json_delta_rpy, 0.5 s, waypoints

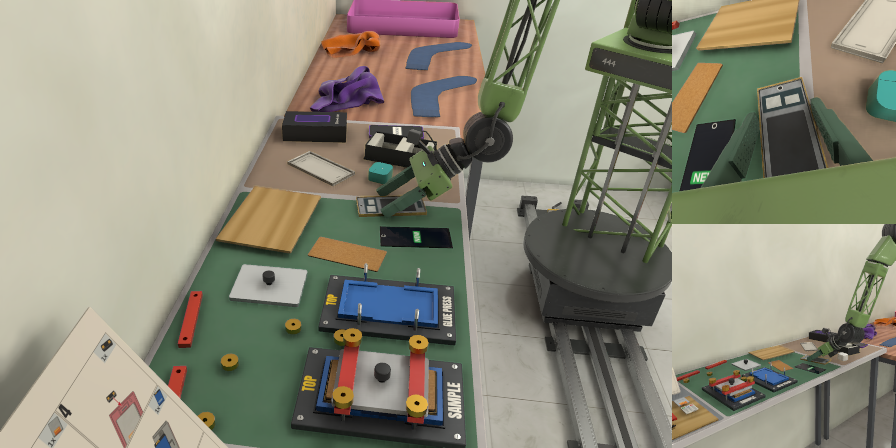R 1019 -117 832, 61 -52 -60, -65 -76 0, 66. Base. Camera 1780 542 1470, -57 -60 -57, -73 69 0

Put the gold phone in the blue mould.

{"arm": {"position": {"x": 1.3, "y": 1.5, "z": 13.0}, "grip": 0.58}}
